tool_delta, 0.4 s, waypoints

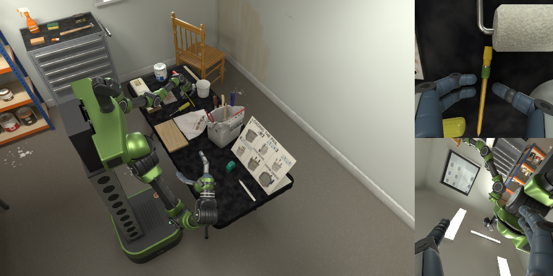R -81 1022 700, -55 -5 83, -71 55 -43, 122, tips 0 -70 145, 12 69 147, -12 69 146. L -172 1562 1753, 0 100 2, 88 -1 47, 24, tips 0 22 129, 12 -20 131, -12 -20 131. Base. Camera 1565, 0 77 64, 100 1 0

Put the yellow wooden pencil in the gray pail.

R500500500500500500499i500500500m500500500 L500501503500500501492t500496501i500505500m500505500 B500500500
